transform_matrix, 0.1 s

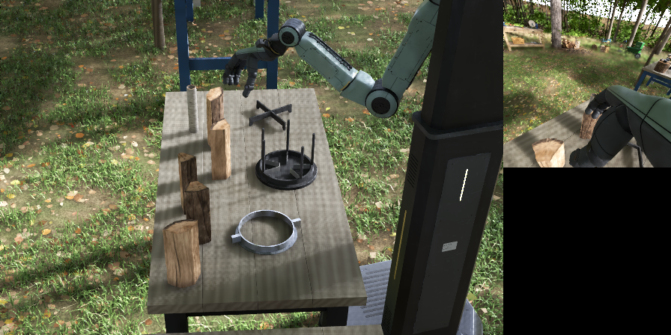R 403 498 301, -17 42 -89, 94 35 -1, 81, tips 20 6 149, 27 106 150, 5 107 150, -16 105 145. Base. Camera -1509 976 1412, 78 -21 -59, -26 -96 0
matrix: -0.308 0.937 -0.167 0.403 0.840 0.350 0.415 0.498 0.447 -0.012 -0.894 0.301; gripper: 0.081; thumb: 0.020 0.006 0.149; index: 0.027 0.106 0.150; middle: 0.005 0.107 0.150; ring: -0.016 0.105 0.145
base: 0.000 0.000 0.000

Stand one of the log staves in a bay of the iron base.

matrix: -0.392 0.885 -0.251 0.439 0.749 0.466 0.471 0.506 0.534 -0.003 -0.846 0.301; gripper: 0.076; thumb: 0.020 0.009 0.149; index: 0.027 0.103 0.150; middle: 0.005 0.103 0.150; ring: -0.016 0.103 0.145
